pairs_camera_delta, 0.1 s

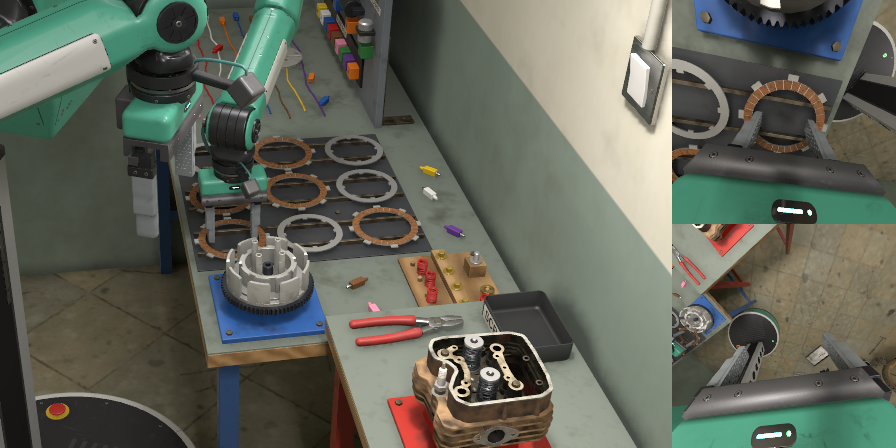R -175 -32 1162, -6 82 56, -20 54 -82, 110. L -180 15 1945, -5 83 55, -97 8 -21, 64. Base. Camera 1138, 5 -83 -56

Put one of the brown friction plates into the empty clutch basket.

R: position x=+0 y=+0 z=+0 rotation rx=-0.1 ry=+0.0 rz=+0.0 | L: position x=+0 y=+4 z=+2 grip=+12 | base forward=+0 left=+0 turn_left=+0.0
